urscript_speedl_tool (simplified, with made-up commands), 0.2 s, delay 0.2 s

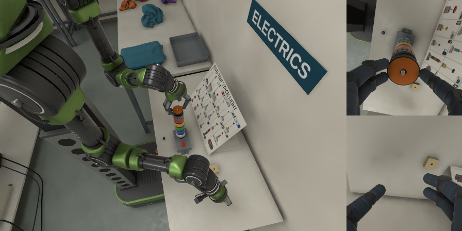R 115 777 159, 26 94 22, -53 -5 85, 56, tips 0 -37 145, 12 37 147, -12 36 147. L -41 658 481, 0 100 0, 93 0 36, 45, tips 0 31 146, 12 -30 147, -12 -31 147. Base. Camera 947, -8 83 56, 100 9 0

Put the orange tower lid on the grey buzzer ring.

right: speedl(in_tool([0.000, 0.000, 0.000, 0.00, 0.00, 0.00]), a=5)
right: rq_move(141)
right: set_thumb([0.000, 0.000, 0.000])
right: set_index([0.000, 0.000, 0.000])
right: set_middle([0.000, 0.000, 0.000])
left: speedl(in_tool([0.000, 0.001, 0.023, -0.03, 0.01, 0.00]), a=5)
left: rq_move(170)
left: set_thumb([0.000, 0.000, 0.000])
left: set_index([0.000, 0.000, 0.000])
left: set_middle([0.000, 0.000, 0.000])
set_base([0.000, 0.000, 0.00])
